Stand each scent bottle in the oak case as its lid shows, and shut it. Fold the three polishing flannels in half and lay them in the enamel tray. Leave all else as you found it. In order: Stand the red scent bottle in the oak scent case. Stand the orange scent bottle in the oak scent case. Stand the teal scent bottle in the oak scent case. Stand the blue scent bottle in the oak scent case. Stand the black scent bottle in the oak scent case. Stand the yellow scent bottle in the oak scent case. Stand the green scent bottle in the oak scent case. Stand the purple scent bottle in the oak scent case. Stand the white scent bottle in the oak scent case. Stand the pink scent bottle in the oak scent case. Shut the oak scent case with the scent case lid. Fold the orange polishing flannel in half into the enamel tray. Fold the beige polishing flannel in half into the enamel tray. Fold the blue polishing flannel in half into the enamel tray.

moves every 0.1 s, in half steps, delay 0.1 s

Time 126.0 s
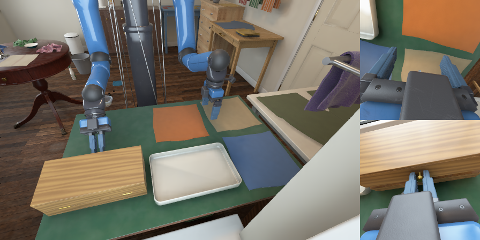C542 R434625335520557420403500475016e402590459 L538618394500600500475500597094e514585466

R502514496498500500500
R503514494
R503514494
R500502498
hold
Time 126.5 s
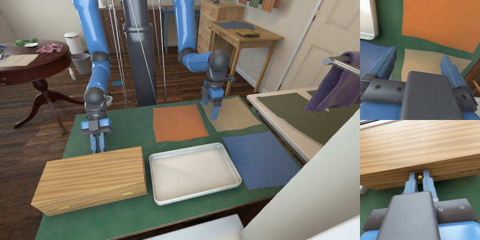C542 R434628336520555419403500476016e402590460 L538618394500600500475500597094e514585466

hold
hold
hold
hold
R502498496498500500524
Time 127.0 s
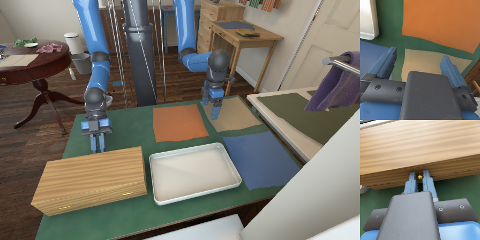C542 R434628336520556420403500475016e402590461 L538618394500600500475500597094e514585466

hold
hold
R500498496500500500500
R500498496
hold
hold
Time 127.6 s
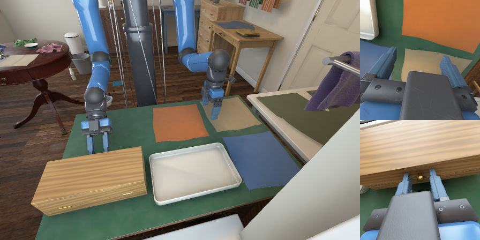C542 R434627336520556419403500476040e402590461 L538618394500600500475500597094e514585466

hold
R500496498
R500494502 L498502502500500500497
R497494508 L496502504
R497492514 L495504506500500500494
R496486522502494502500 L493504507500502500500
R495486528505488507500 L493504509500502500496
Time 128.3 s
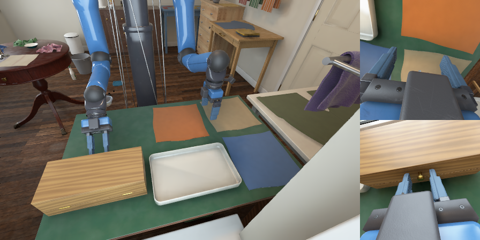C542 R434626338520556419403500476040e401590462 L537619394500600500475500597088e514586467

R495488530507482513500 L491504509
R495490532511476517500 L491506509500500500496
R497494534512472519500 L491508509500502500500
R497494534512470519500 L493506509500502500497
R497496534513472517500 L493504509
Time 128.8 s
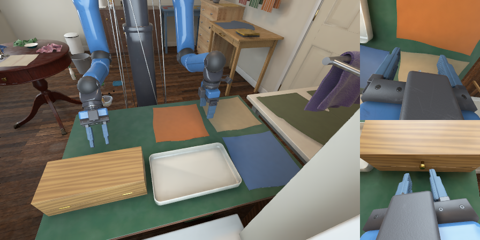C542 R432623346527565429410491457040e400590466 L535621397500600500476500597080e512586470

R497500534513472517503 L491506511500502500496
R497502536512472519500 L491506511
R497502536510472519500 L491506509500500500497
R497506536513472517500 L491506507500500500500
R497508536513472517500 L491506509500502500497
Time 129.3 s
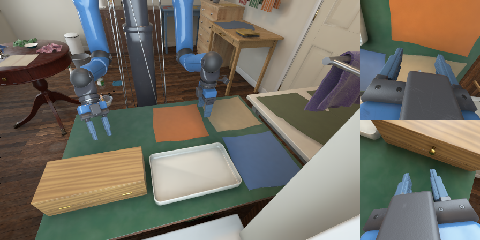C542 R431623356532577445428482433043e400590467 L533622400500600500477500597070e511587473

R497506534512472519500 L491506509
R497506536512472519500 L493506509500502500496
R497506536512472519500 L493506509
R495506536512472519500 L491506509500500500497
R495506536513472517500 L491506509
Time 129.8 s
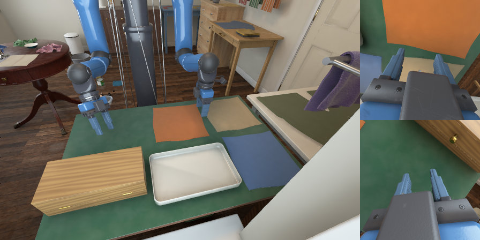C542 R430625366530588463452480415043e400590465 L531624402500600500479500598063e510588476

R495506538513472517500 L491506511500502500496
R495506538512472519500 L491506509
R495506536512472519500 L491506509500502500497
R495504536512472519500 L493506509
R493504535512472519500 L493506509500502500496
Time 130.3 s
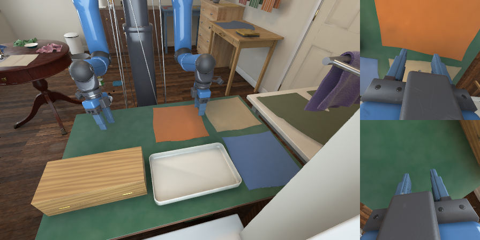C542 R429627376521596480480484403043e401590464 L528626405500600500480500598053e508589479

R493504535513472517500 L491506509
R493504534513472517503 L491506509
R493504530511476517500 L493504509
R496504526509480515500 L495504508500502500496
R496502522507484511500 L495504506
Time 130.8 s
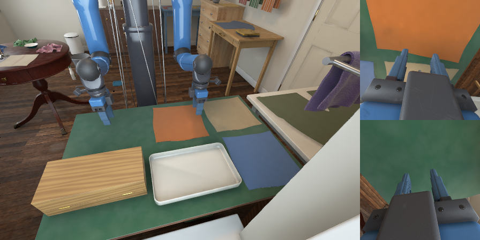C542 R427628385507600495508494400043e401590463 L526628407500600500480500598049e507589482

R497502516505488507500 L496502504
R497502510506492505500
R497500506504494504500 L498500502
hold
R500500502
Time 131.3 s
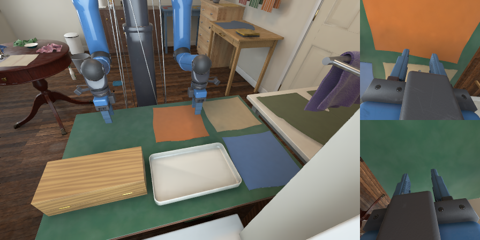C542 R426628389501600500519500402046e401590463 L525628408500600500481500598045e507589484

hold
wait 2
L498500500
L496500500 B500502500
L494500499 B500503500
L494500499 B500504500
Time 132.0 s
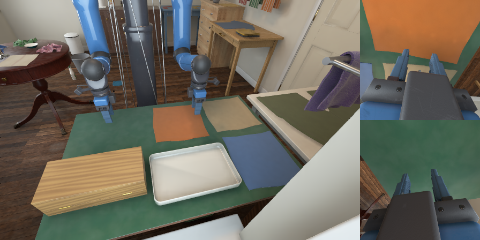C542 R426628390501600500519500402046e402590463 L525628408500600500481500598045e507589484

L492500499 B500505500
L488500499 B500506500
L486500497 B501506500
L484498497 B501508500
L484498497 B500509500
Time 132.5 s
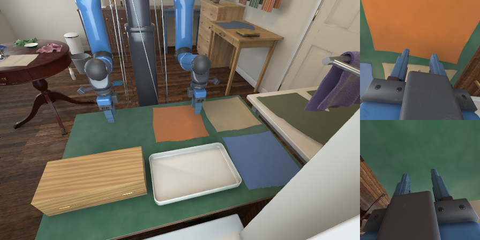C542 R429628390500600500519500402046e404590463 L525629408500600500481500598045e510589484

L484500497 B500510500
L480500496 B501510500
L476500496 B501511500
L476500494 B500512500
L474500494 B500513500
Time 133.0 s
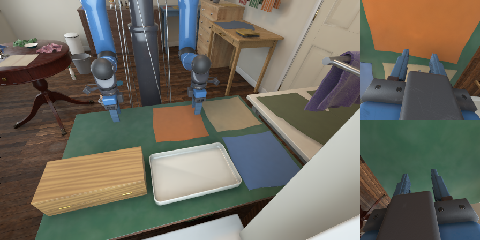C542 R434628391500600500519500402046e410590465 L525629408500600500481500598045e514589485

L474498496 B501514500
L474498496 B501514500
L472500494 B501515500
L470500493 B501515500
L468500493 B501516500
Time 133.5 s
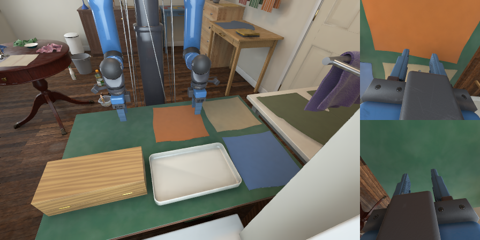C542 R442628393500600500519500402046e417590466 L525629408500600500481500598045e521589486

L468500495 B501516500
L468500495 B501517500
L470500493 B501517500
L468498493 B500517500
L466498493 B501516500
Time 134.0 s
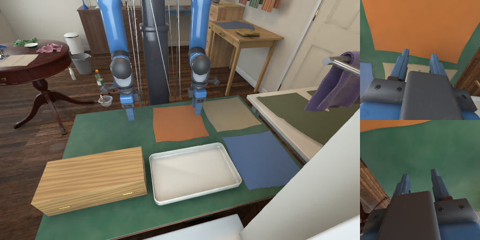C542 R451628395500600500519500402046e426590468 L525629408500600500481500598045e529589486

L466500495 B501517500
L466500493 B501517500
L468500493 B500517500
L470498493 B501516500
L468498495 B501516500
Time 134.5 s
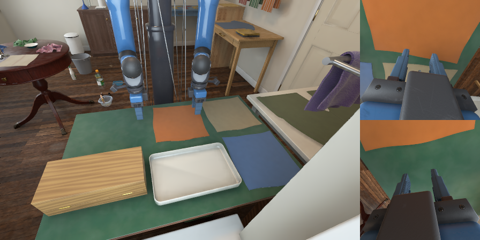C542 R459628396500600500519500402046e435590470 L525629408500600500481500598045e536589485

L468500493 B501516500
L470500493 B501516500
L472498494 B501515500
L472500496 B501514501
L472500496 B500514501
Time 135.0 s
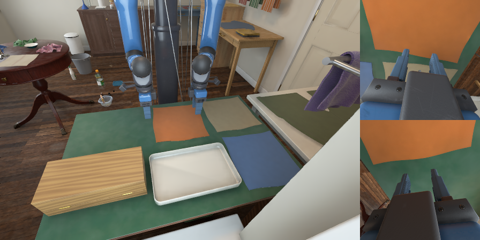C542 R468628398500600500519500402046e444590472 L526628408500600500481500598045e543588484

L474500496 B500513500
L476498494 B501512499
L476498496 B501512500
L478500496 B500511500
L482500496 B500510500
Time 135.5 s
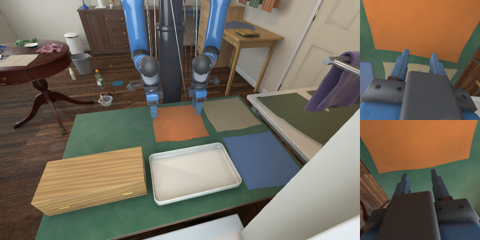C542 R475628400500600500519500402046e451590473 L526628408500600500481500598045e548587483

L482498496 B501509500
L482500496 B501509500
L486500497 B500507500
L488500497 B500506500
L490500499 B500505500
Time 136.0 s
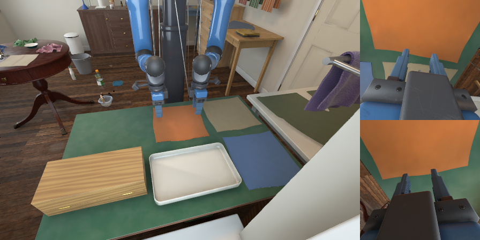C542 R480628401500600500519500402046e456590474 L526629408500600500481500598045e551587482

L492498499 B501505500
L494498499
L496500500 B500502500
hold
hold
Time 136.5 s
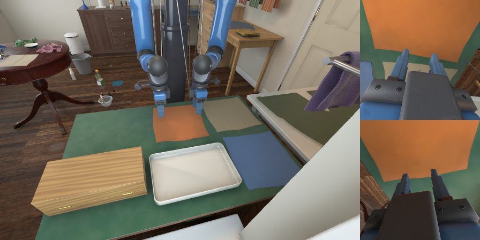C542 R483628401500600500519500402046e458590475 L526629409500600500481500598045e553587482

hold
hold
hold
R500522496 L500522500
R501544494 L498544500
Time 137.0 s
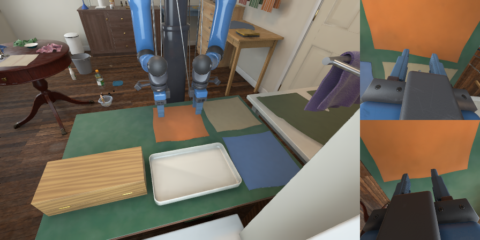C542 R483629401501600500519500402046e458590475 L526629408500600500481500598045e553587482

R498552496 L498550500
R498548496 L498548500
R500538498 L500538500
R500524500 L500524500
R500510500 L500510500
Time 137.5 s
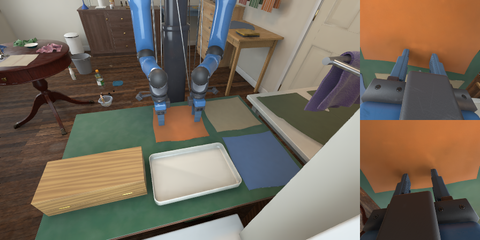C542 R482641400500600500519500402046e457590476 L526641408500600500481500598045e553587483

R500502500
L500500500
R500500500500500502500
hold
hold
hold
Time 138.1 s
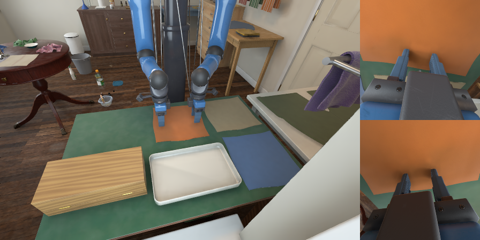C542 R482642400500600500519500402046e457590476 L526642408500600500481500598045e553587483

R500500500 L500502500
R500502500 L500504500
L500504500
R500502500 L500504500
hold
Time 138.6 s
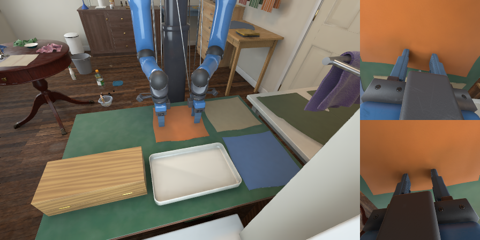C542 R482643400500600500519500402046e457590476 L526643408500600500481500598045e553587483

R500502500 L500502502
R500504500 L500504502
L500506502
R500502500500500500497
R500504500500500500492 L500506502502500500493
hold
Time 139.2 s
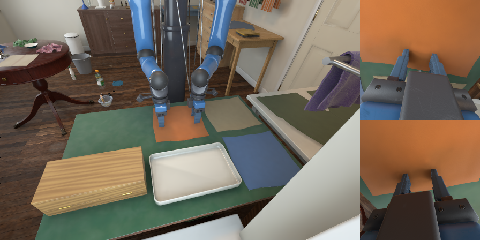C542 R482643400500600500519500402046e457590476 L526643408500600500481500598045e553587483

hold
hold
R500504500
hold
R500504500500500500495 L500506502500500500494
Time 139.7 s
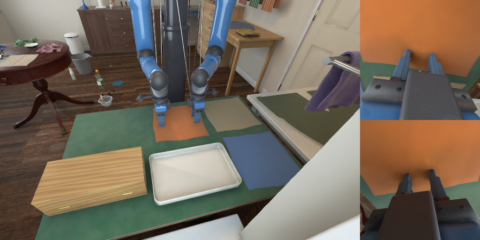C542 R482643400500600500519500402038e457590476 L526643408500600500481500598039e553587483

hold
R500504500500500500494 L500508500502500500494
hold
R500504498500500498494 L500506500500500502494
hold
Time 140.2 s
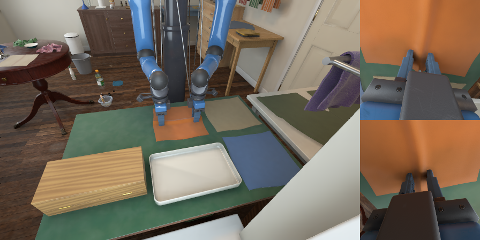C542 R482643400499600500519500402029e457590476 L526643408500600500481500598029e553587483

R500504500500500500494 L502506502500500500493
hold
R500504500500500500494 L500508500502500500495
hold
R500504498500500500496 L502506500500500500494
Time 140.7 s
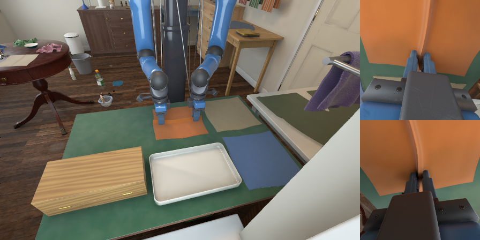C542 R482643400500600500519500402014e457590476 L526643408500600500481500598015e553587483

R500506498
R500506498500500500496 L500506502502500500497
hold
R500504500 L502508500
L502508500500500500500
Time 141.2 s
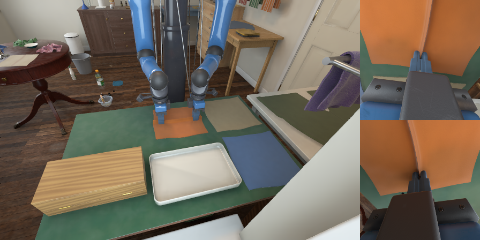C542 R482643400500600500519500402004e457590476 L526643408500600500481500598004e553587483

hold
L500506500
R500506500
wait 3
L502508500
hold
hold
L502506500
hold
R500504500
L500508500
R500506500
hold
L502506500
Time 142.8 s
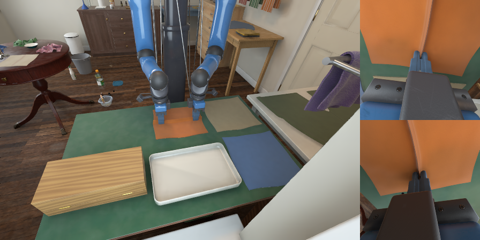C542 R482643400500600500519500402004e457590476 L526643408500600500481500598004e553587483

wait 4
R500504500
hold
R500506500
hold
hold
L500508500
hold
hold
L502506500
hold
hold
hold
R500504500
hold
R500506500
hold
hold
L500508500
hold
hold
L502506500
hold
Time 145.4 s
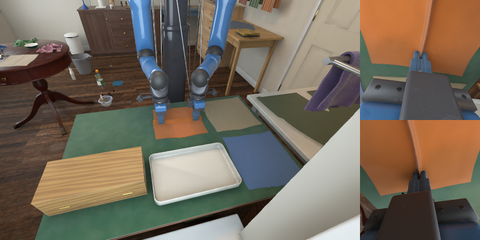C542 R482643400500600500519500402004e457590476 L526643408500600500481500598004e553587483

hold
hold
hold
R500504500
hold
R500506500 L500508500
hold
L502506500
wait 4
R500500498 L500502500
R500496498 L502498500
R500486496500500498495 L502488498
R500476498 L500476498
R500466496494498499500 L500466496494500499500
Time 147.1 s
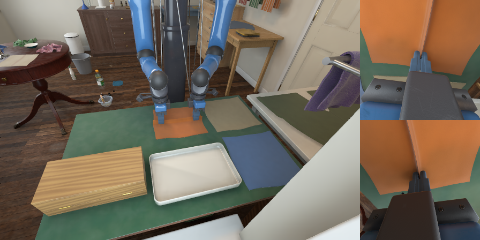C542 R483642400500600500519500402003e457590476 L526642408500600500481500598003e553587483

R500458496490498499500 L500460496488500499500
R503450494486500499500 L500450496486500497500
R503442492484500497500 L503442494484498497500
R501440492484498497500 L503440492482498496500
R501440490482498496500 L503440492482500496500
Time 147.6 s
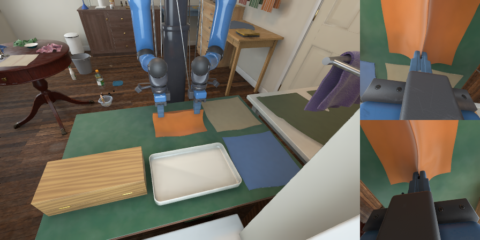C542 R483629398502599490519490402002e457590478 L526630407501599490481511598003e554588486

R503440486482500496500 L503440488484500497500
R504442480482500496500 L504442482484498497500
R505446472484500497500 L505444472482498496500
R507450465484498497500 L505450466482500494500
R508456457482498496500 L508458459484500495500
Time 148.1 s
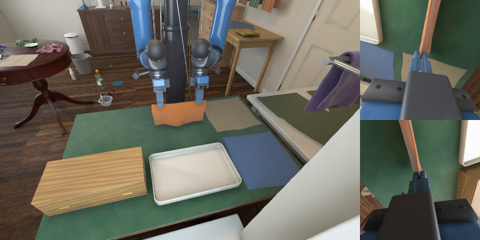C542 R484615394506597475520475405002e457590478 L527615404504597475480525595003e553587486

R510464451482500496500 L510464453484498497500
R511472447482500496500 L513472447482498496500
R511482443482498496500 L511480445482500496500
R511488441482498496500 L511488443482500496500
R514494439482500496500 L513496441484498497500
